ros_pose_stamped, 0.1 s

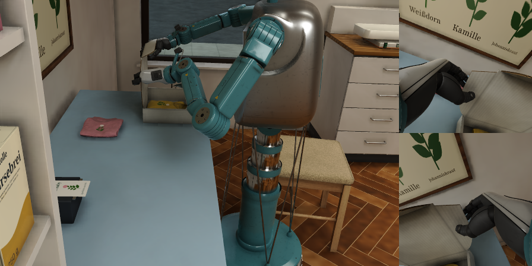R 597 -224 205, 14 87 -47, 99 -16 0, 25, tips 15 27 124, 21 67 125, 4 67 125. L 507 89 204, 58 -67 -47, -76 -65 0, 24, tips 15 -27 124, 21 -67 125, 4 -66 125. Base. Camera -11 1495 710, 18 -88 -44, -97 -22 5
right_pose: {position: {x: 0.5967, y: -0.2238, z: 0.2046}, orientation: {x: -0.651, y: -0.557, z: -0.392, w: 0.334}}
right_gripper: {position: 0.0251}
right_thumb: {thumb_x: 0.0152, thumb_y: 0.0268, thumb_z: 0.1241}
right_index: {index_x: 0.0212, index_y: 0.0668, index_z: 0.1250}
right_middle: {middle_x: 0.0041, middle_y: 0.0669, middle_z: 0.1253}
left_pose: {position: {x: 0.5070, y: 0.0891, z: 0.2038}, orientation: {x: 0.780, y: -0.356, z: 0.468, w: 0.216}}
left_gripper: {position: 0.0242}
left_thumb: {thumb_x: 0.0149, thumb_y: -0.0273, thumb_z: 0.1241}
left_index: {index_x: 0.0213, index_y: -0.0665, index_z: 0.1253}
left_middle: {middle_x: 0.0038, middle_y: -0.0664, middle_z: 0.1252}
base: {forward: 0.0000, left: 0.0000, turn_left: 0.000}

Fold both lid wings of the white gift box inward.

right_pose: {position: {x: 0.5967, y: -0.2231, z: 0.2042}, orientation: {x: -0.652, y: -0.557, z: -0.392, w: 0.333}}
right_gripper: {position: 0.0250}
right_thumb: {thumb_x: 0.0154, thumb_y: 0.0268, thumb_z: 0.1240}
right_index: {index_x: 0.0211, index_y: 0.0671, index_z: 0.1251}
right_middle: {middle_x: 0.0043, middle_y: 0.0674, middle_z: 0.1252}
left_pose: {position: {x: 0.5074, y: 0.0884, z: 0.2038}, orientation: {x: 0.780, y: -0.355, z: 0.468, w: 0.216}}
left_gripper: {position: 0.0243}
left_thumb: {thumb_x: 0.0150, thumb_y: -0.0271, thumb_z: 0.1241}
left_index: {index_x: 0.0212, index_y: -0.0657, index_z: 0.1252}
left_middle: {middle_x: 0.0038, middle_y: -0.0657, middle_z: 0.1252}
